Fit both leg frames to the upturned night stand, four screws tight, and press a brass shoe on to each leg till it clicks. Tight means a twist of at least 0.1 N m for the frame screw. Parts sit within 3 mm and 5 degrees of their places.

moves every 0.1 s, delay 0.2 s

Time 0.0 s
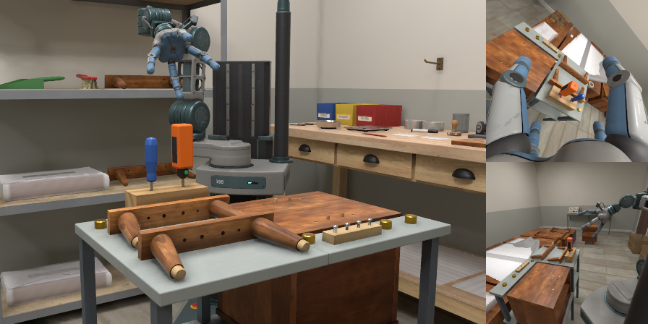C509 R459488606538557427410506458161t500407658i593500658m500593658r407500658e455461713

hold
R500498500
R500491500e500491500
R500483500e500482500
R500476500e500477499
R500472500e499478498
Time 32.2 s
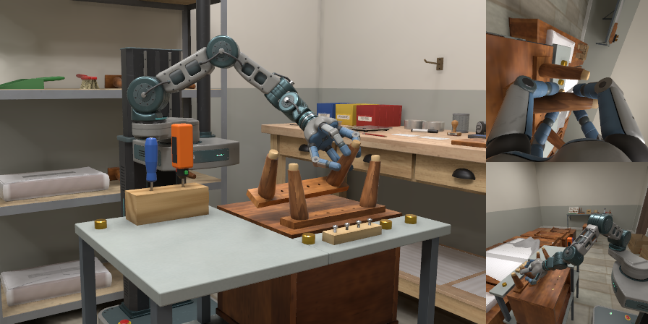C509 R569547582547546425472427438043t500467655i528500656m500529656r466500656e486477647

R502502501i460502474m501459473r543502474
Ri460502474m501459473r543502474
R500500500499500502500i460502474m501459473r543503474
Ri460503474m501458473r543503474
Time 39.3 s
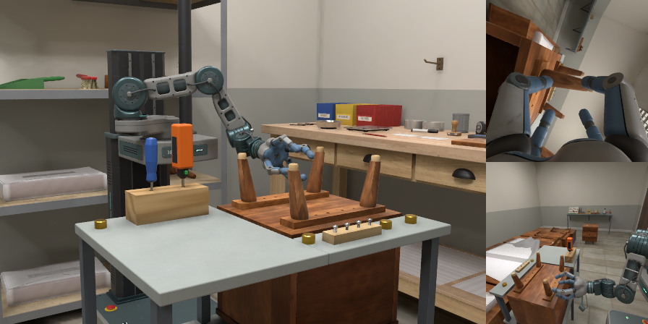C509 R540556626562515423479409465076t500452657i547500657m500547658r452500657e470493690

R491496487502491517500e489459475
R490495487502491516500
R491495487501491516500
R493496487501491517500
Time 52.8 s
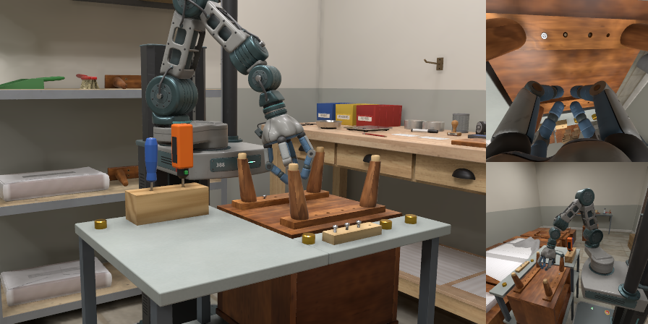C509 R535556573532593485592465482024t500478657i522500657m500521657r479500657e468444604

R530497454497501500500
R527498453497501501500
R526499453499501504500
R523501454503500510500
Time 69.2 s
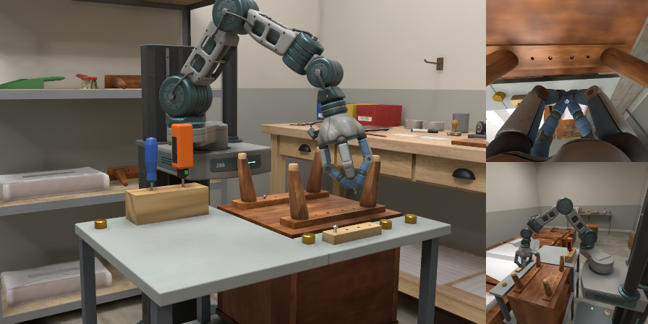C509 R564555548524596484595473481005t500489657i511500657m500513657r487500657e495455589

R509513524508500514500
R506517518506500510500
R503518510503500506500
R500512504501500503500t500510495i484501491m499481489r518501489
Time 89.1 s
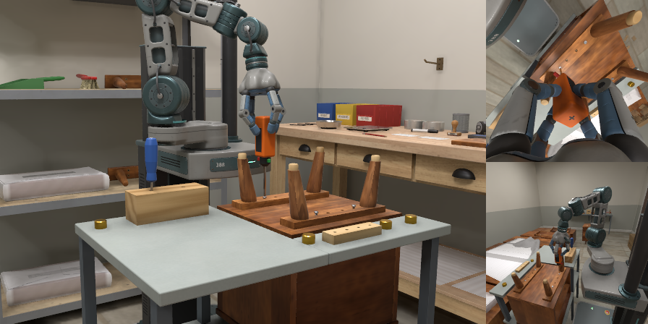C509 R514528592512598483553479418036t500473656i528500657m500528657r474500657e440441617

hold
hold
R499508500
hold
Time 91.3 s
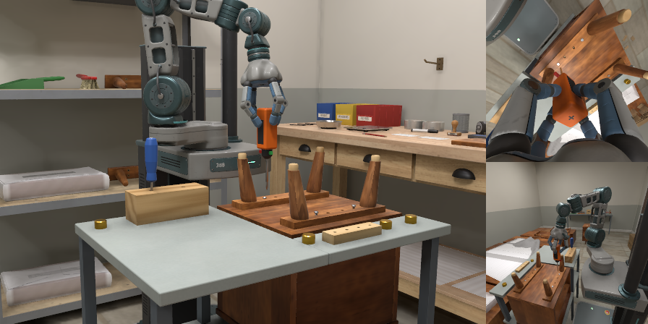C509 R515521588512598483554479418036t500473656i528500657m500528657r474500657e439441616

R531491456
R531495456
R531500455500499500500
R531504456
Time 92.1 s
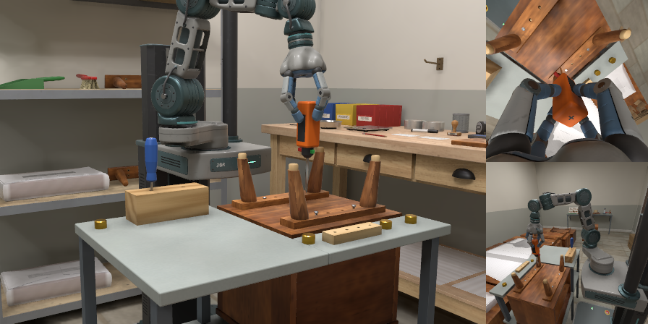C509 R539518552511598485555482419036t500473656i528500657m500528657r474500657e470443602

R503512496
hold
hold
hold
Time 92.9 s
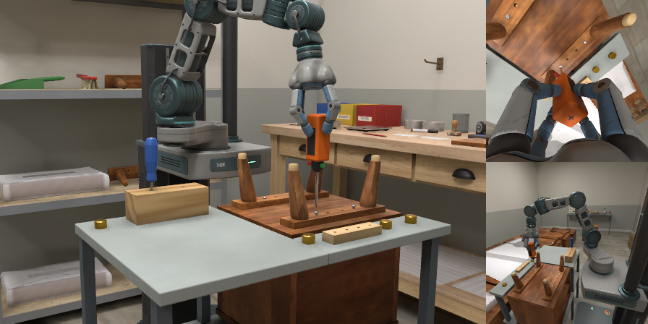C509 R542524547511598484555481419036t500473656i528500657m500528657r474500657e476447597

R500506500
R500505501
R500505501
R500506500
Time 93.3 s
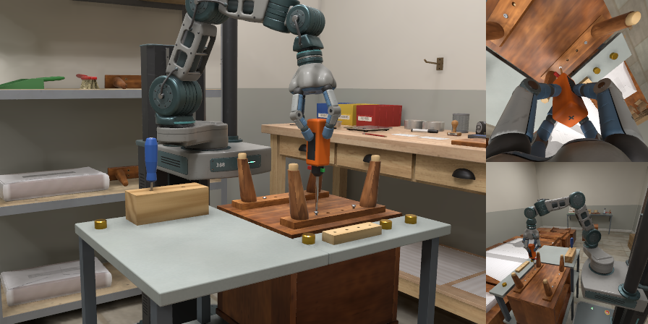C509 R543527547511598484555481419036t500473656i528500657m500528657r474500657e477447597

R499508500
hold
hold
R500508500
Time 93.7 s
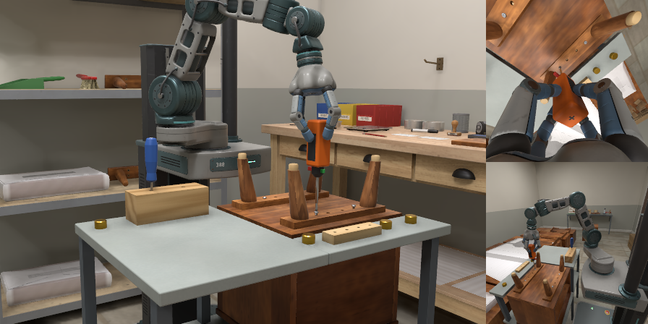C509 R543527547512598484555480419036t500473656i528500657m500528657r474500657e477447597

hold
hold
hold
R499508500
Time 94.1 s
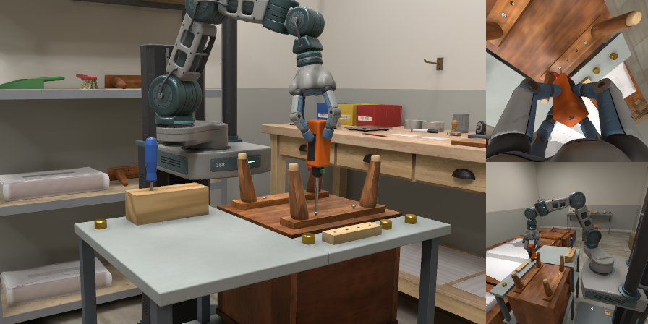C509 R543527547512598484555480419036t500473656i528500657m500528657r474500657e477447597

hold
R500508500
R500508500
hold
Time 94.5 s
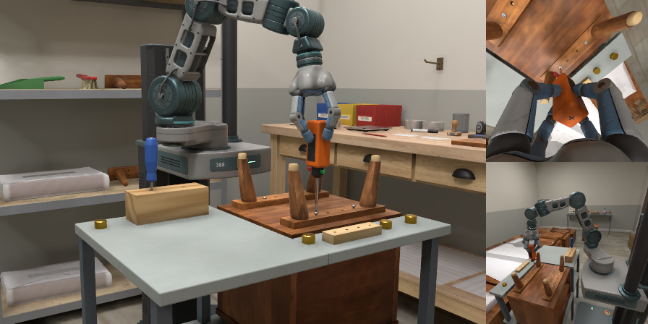C509 R543528547512598484555480419036t500473656i528500657m500528657r474500657e477447597

R499508500
hold
hold
R500508499
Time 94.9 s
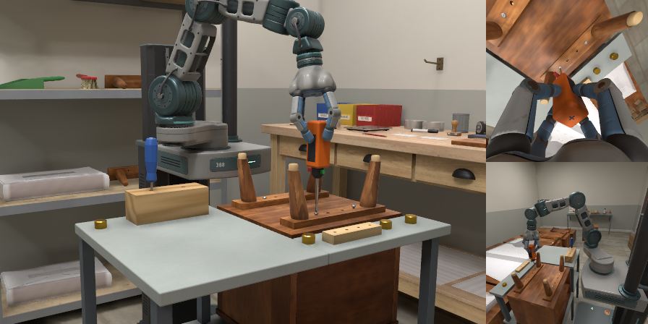C509 R543528547512598483555480419036t500473656i528500657m500528657r474500657e477447597

hold
hold
R499508500
hold
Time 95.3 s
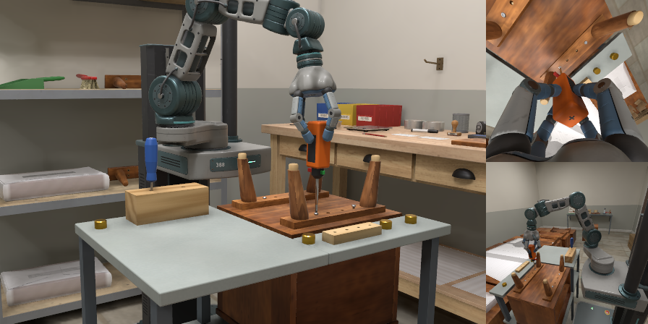C509 R543528547512598484555480419036t500473656i528500657m500528657r474500657e477447596

hold
R500508500
hold
hold
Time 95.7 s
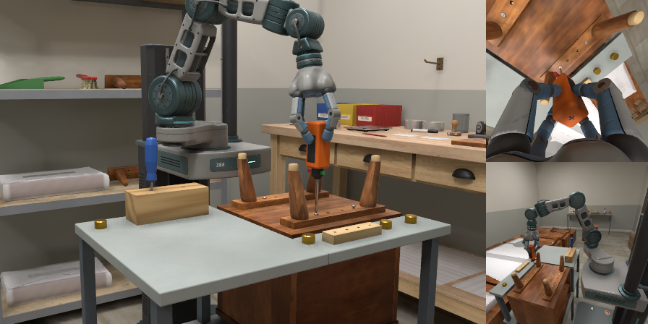C509 R543528547512598484555480419036t500473656i528500657m500528657r474500657e477447596

hold
hold
hold
hold
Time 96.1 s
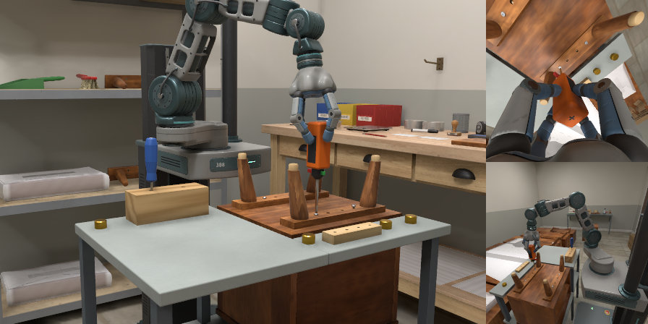C509 R543528547512598484556480420036t500474656i528500657m500528657r474500657e477447596

hold
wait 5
R500495500
R502484501
R512474507
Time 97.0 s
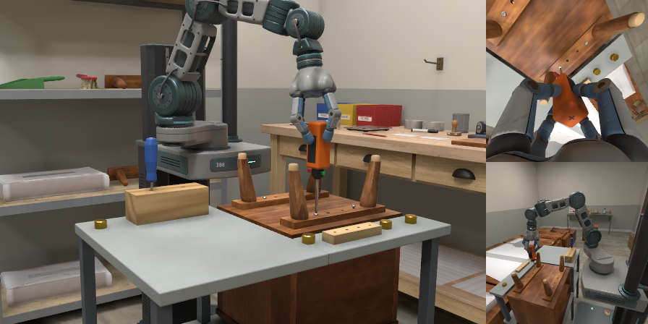C509 R543528547512598484556480420036t500473656i528500657m500528657r474500657e477447596

R523466516
R535465526
R541489528500500501500
R543502527
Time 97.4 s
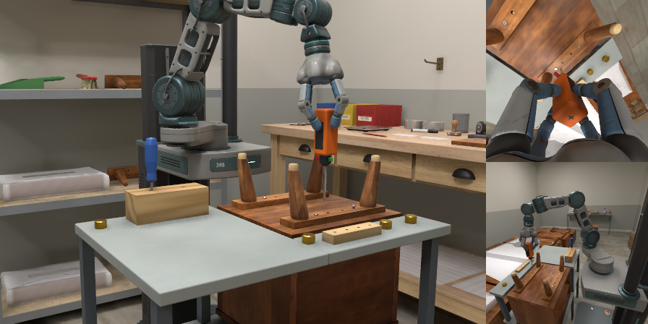C509 R549519551512598484555480419036t500473656i528500657m500528657r474500657e479447597

R538507527500499500500
R526512520
R515515510
R506511504
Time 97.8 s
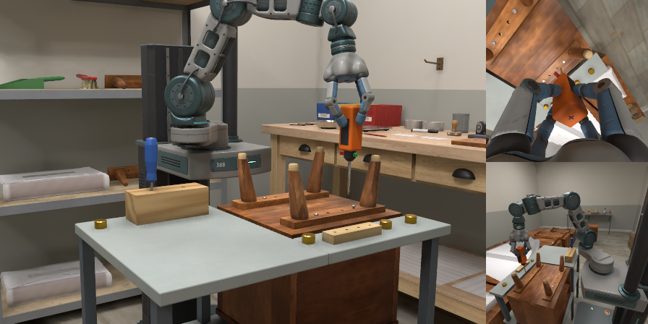C509 R566520562511598484556481420036t500473656i528500657m500528657r474500657e492448599

hold
hold
hold
hold
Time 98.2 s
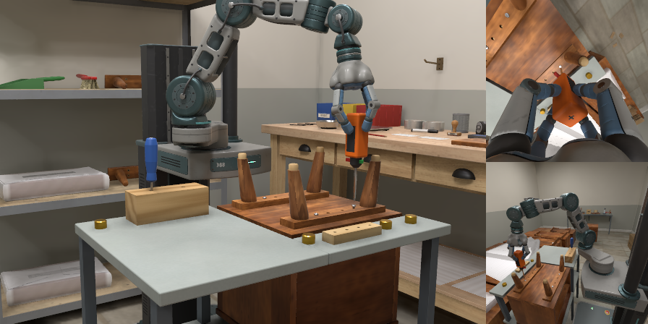C509 R569524564511598484556481420036t500473656i528500657m500528657r474500657e495449599

hold
R499501501
R499504501
R500506501
R500506501
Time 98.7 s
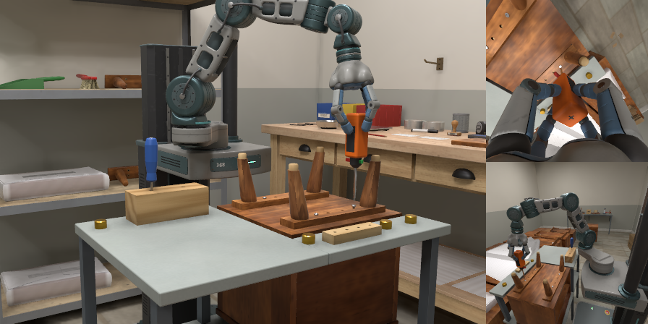C509 R569524564511598484556481420036t500473656i528500657m500528657r474500657e495449599

R500506501
R499505500
R499506500
R500508500
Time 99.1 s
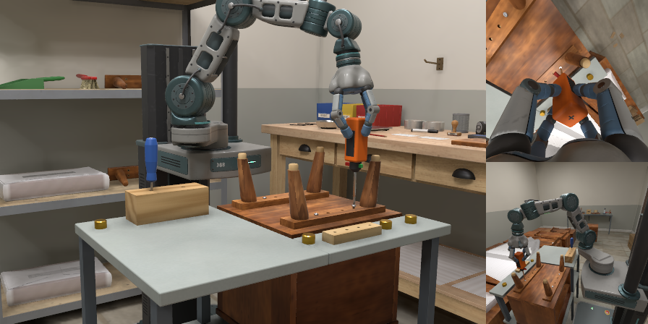C509 R569527564511598484556480420036t500473656i528500657m500528657r474500657e495450599

R500509500
hold
hold
hold
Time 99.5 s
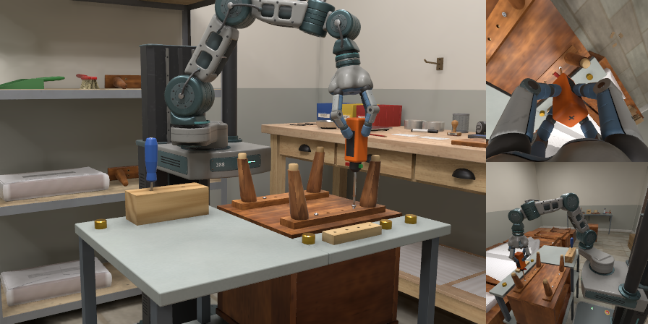C509 R569527564512598484556480420036t500473656i528500657m500528657r474500657e495450599

hold
hold
R499509500
hold
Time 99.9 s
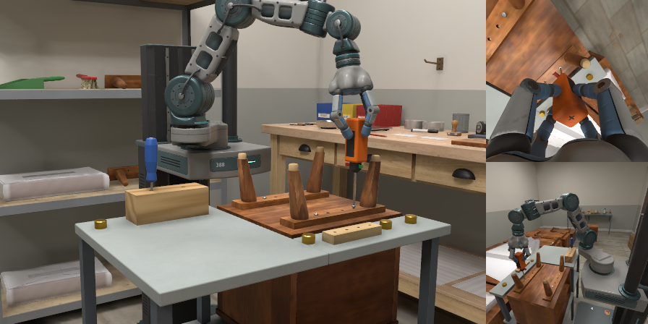C509 R569527564512598484556480420036t500473656i528500657m500528657r474500657e495450599

hold
R500508499
R500508499501500501500
hold
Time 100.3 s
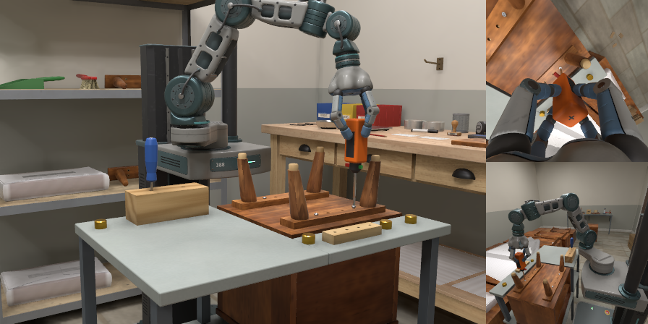C509 R569528564512598484556480420036t500473656i528500657m500528657r474500657e495450599

hold
R499508500
R499508500
hold
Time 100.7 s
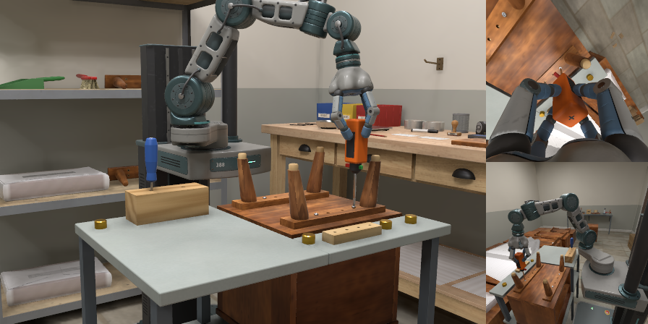C509 R569528564512598484556480420036t500473656i528500657m500528657r474500657e495450599

R500508499
hold
hold
R499508500
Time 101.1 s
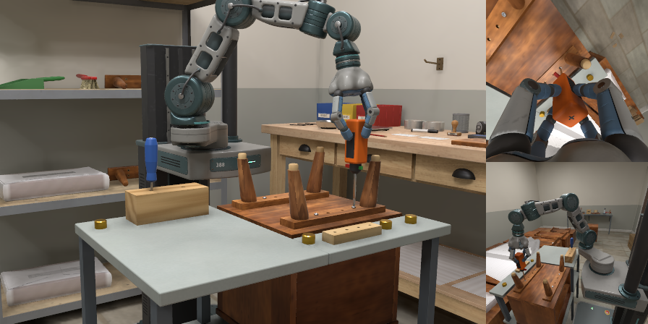C509 R569528564512598484556480420036t500473656i528500657m500528657r474500657e495450599

hold
R499508499
hold
hold
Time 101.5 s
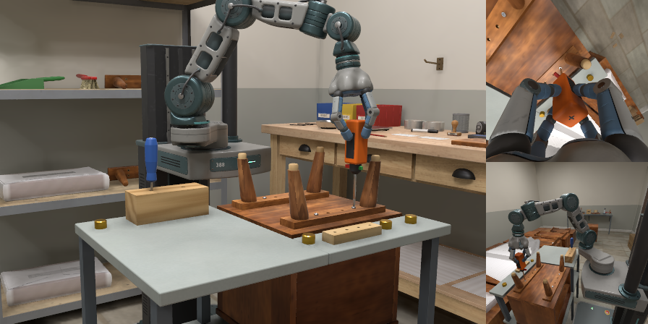C509 R569528564512598484556480420036t500473656i528500657m500528657r474500657e495450599

hold
hold
hold
hold
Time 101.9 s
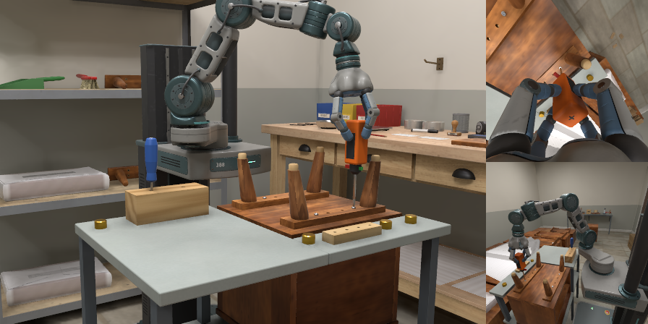C509 R569528564512598484557480420036t500473656i528500657m500528657r474500657e495450598

hold
hold
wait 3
R499495500
R498482502
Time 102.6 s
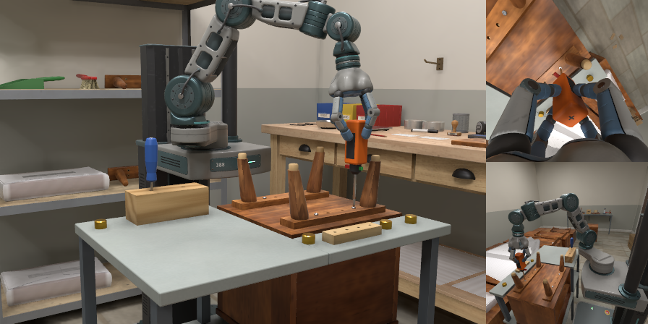C509 R569528564512598484558480421036t500473656i528500657m500528657r474500657e495450598

R492471511
R484461523
R474464537
R473485541
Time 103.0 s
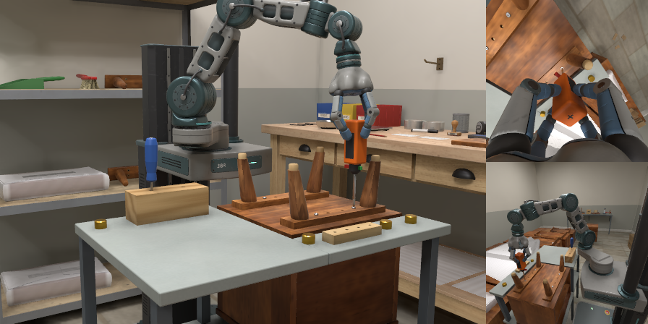C509 R568526565511598485557481420036t500473656i528500657m500528657r474500657e494449600

R471493543501500501500
R467495545
R468499545500499501500e467496512
R470504545
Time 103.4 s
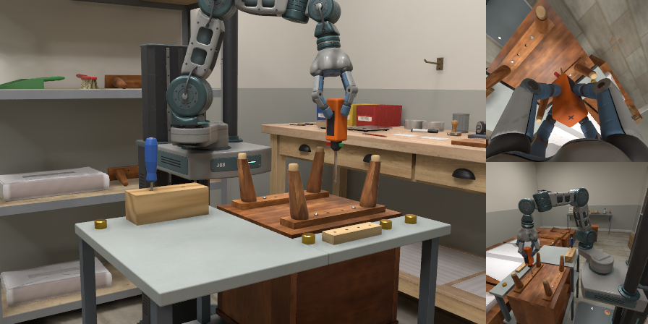C509 R557515582512598485557481420036t500473656i528500657m500528657r474500657e480443606

R471510542501499501500
R475515536
R483519525
R490518514
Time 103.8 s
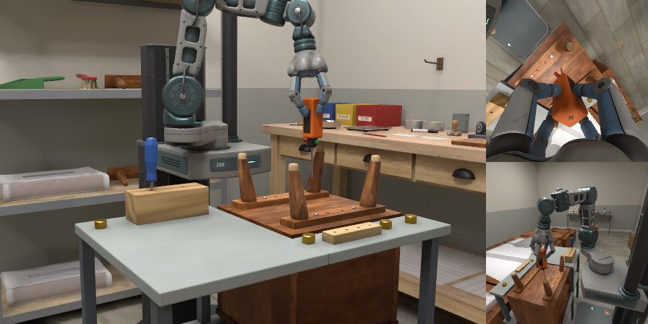C509 R545517601512598484558480421036t500473656i528500657m500528657r474500657e467441611

R496512506
hold
hold
hold
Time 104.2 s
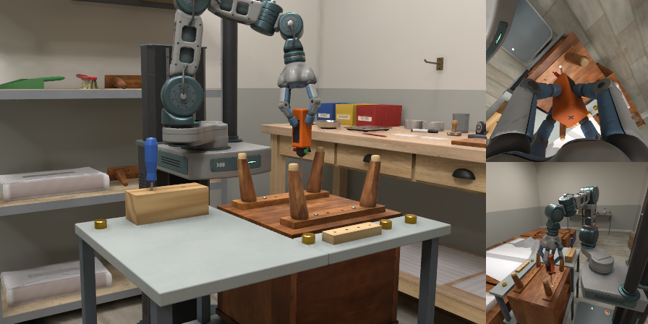C509 R540524608511598485558481421036t500473656i528500657m500528657r474500657e464441611

R499502500
R499504500
R499506500
R500506500
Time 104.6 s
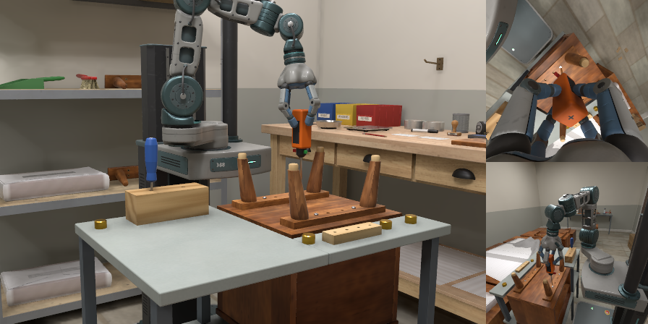C509 R540524608511598485558482421036t500473656i528500657m500528657r474500657e464441611

R500506500
R500505500
R499506500
R499508500
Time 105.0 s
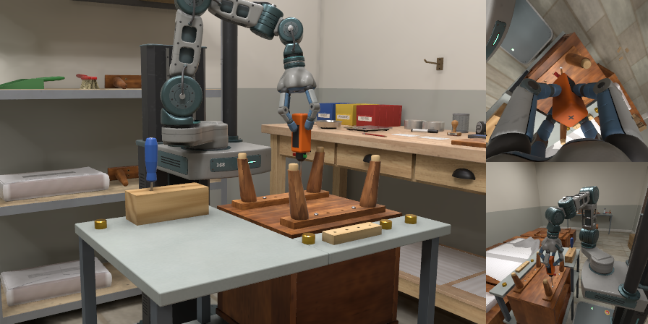C509 R540527608511598485558481421036t500473656i528500657m500528657r474500657e465441612

R499509500
hold
hold
hold
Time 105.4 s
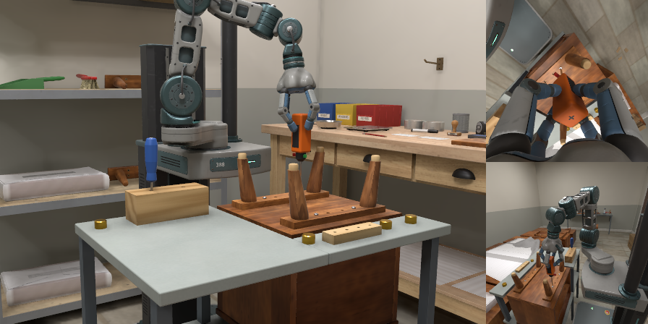C509 R540527608512598485558481421036t500473656i528500657m500528657r474500657e465441612

R499509499
hold
hold
hold
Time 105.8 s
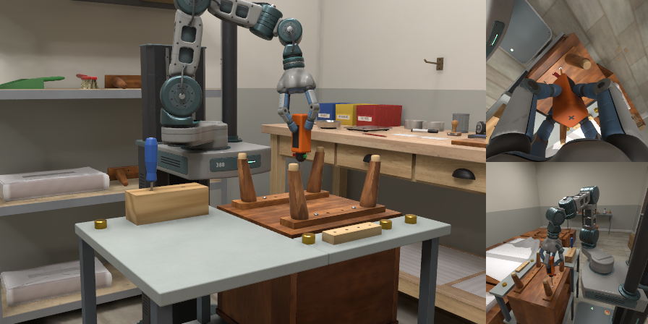C509 R540527608512598485558481421036t500473656i528500657m500528657r474500657e465441612

R499509499
hold
hold
hold
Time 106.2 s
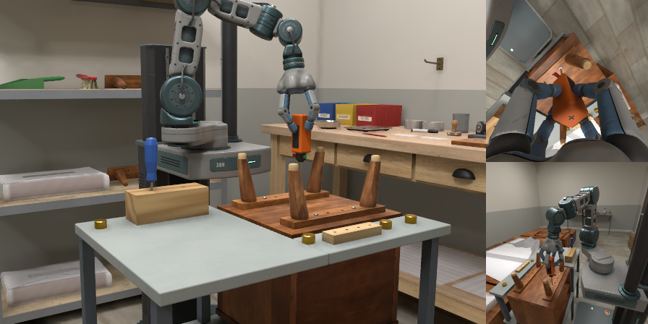C509 R540527608512598485558481421036t500473656i528500657m500528657r474500657e465441612

hold
R499509499
hold
hold
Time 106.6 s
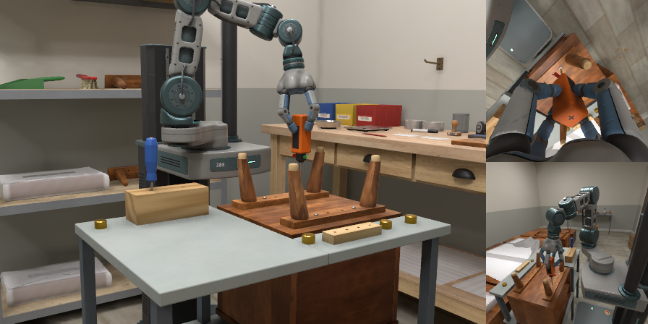C509 R540528608512598485558481421036t500473656i528500657m500528657r474500657e465441612

hold
hold
hold
R499508499
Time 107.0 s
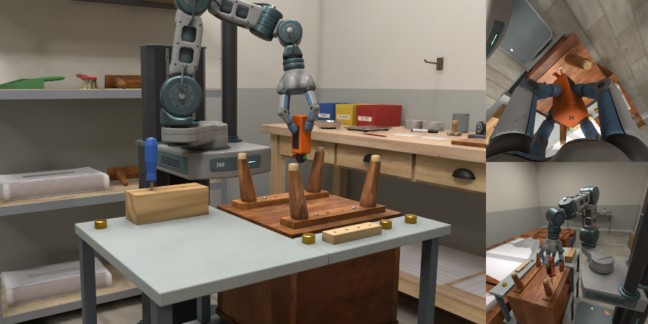C509 R540528608512598485558481421036t500473656i528500657m500528657r474500657e465441612

hold
R499508499
hold
hold
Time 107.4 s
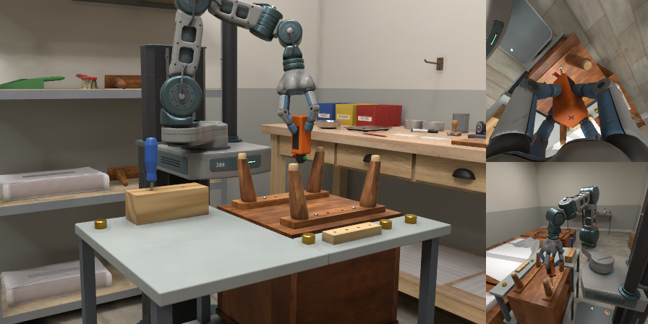C509 R540528608512598485558481421036t500473656i528500657m500528657r474500657e465441612

hold
R499508499
hold
hold
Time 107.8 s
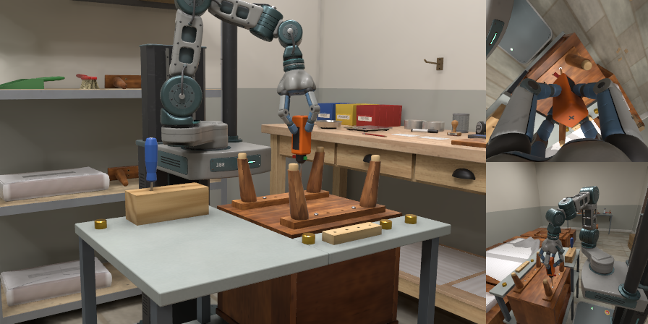C509 R540528608512598485559481422036t500473656i528500657m500528657r474500657e465441612

hold
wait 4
R498495499
R495483499
R484472497
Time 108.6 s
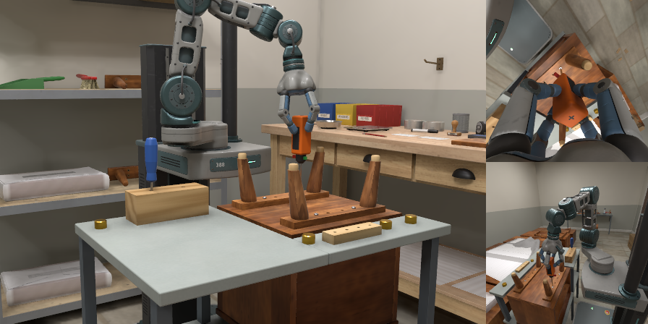C509 R540528608512598485559481421036t500473656i528500657m500528657r474500657e465441612

R469463496e464497489
R456474492e456501486
R452481487500502501500
R447484484
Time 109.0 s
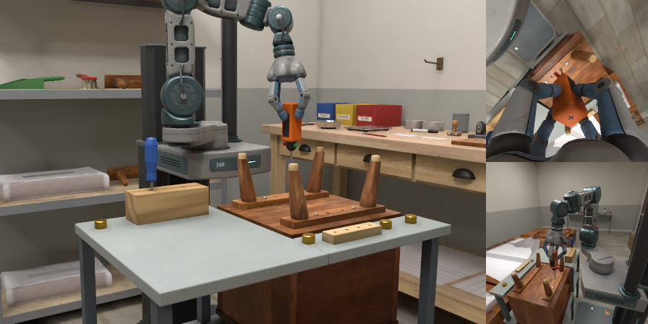C509 R531518607512598485558481421036t500473656i528500657m500528657r474500657e456441610

R447486482
R449488478500501501500
R450490475
R450491473500501501500e458508532
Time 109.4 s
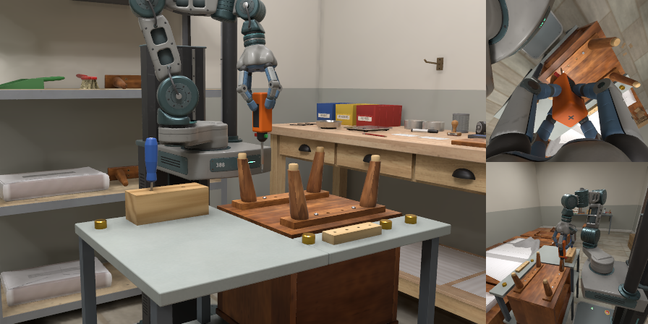C509 R510512600512598485557481420036t500473656i528500657m500528657r474500657e435444607

R451493470e466508542
R453494468500501501500e478509548
R456495465e498507559
R458497463499501501500e519496565
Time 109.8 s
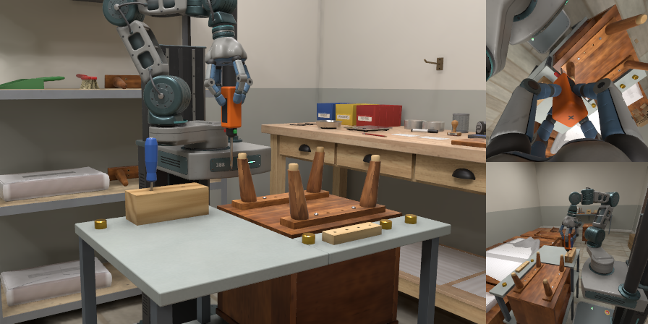C509 R489508589511598486556482419036t500473656i528500657m500528657r474500657e417448620

R460499463499501501500e535486549
R462503462
R467507461500501500500
R476512470
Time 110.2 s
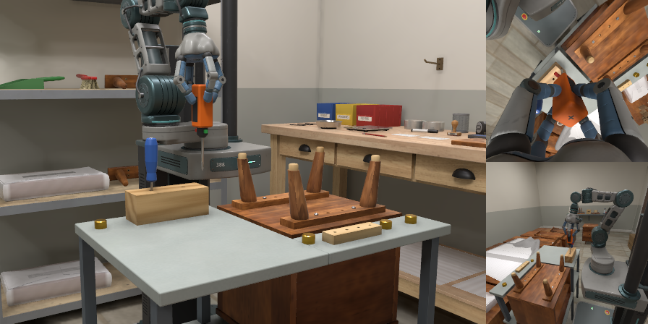C509 R471507575510598486555482419036t500473656i528500657m500528657r474500657e423447643

R486514482
R495509492
R499503497
hold
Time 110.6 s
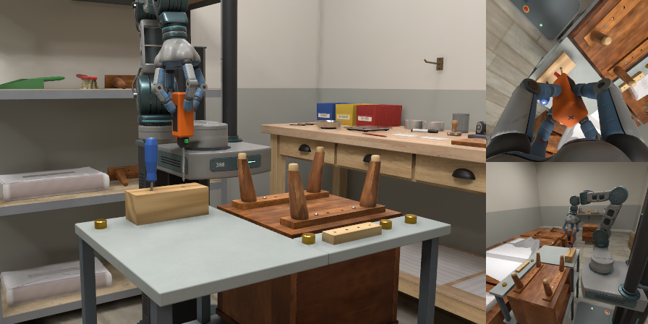C509 R462512564510598486555483418036t500473656i528500657m500528657r474500657e432443641

hold
R501499501
hold
R501499501
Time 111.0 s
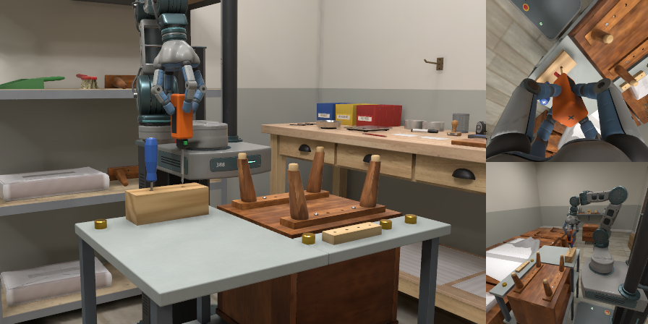C509 R462513563510598485555482418036t500473656i528500657m500528657r474500657e432443641

hold
R501499501
hold
hold
hold
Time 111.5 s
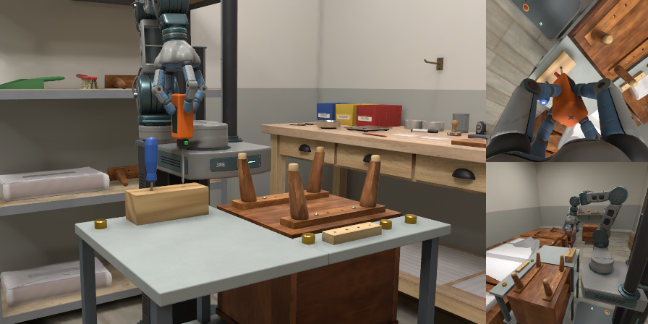C509 R462513564510598485555482418036t500473656i528500657m500528657r474500657e432443641

R500507499
R500516498
R501521498
R500522499
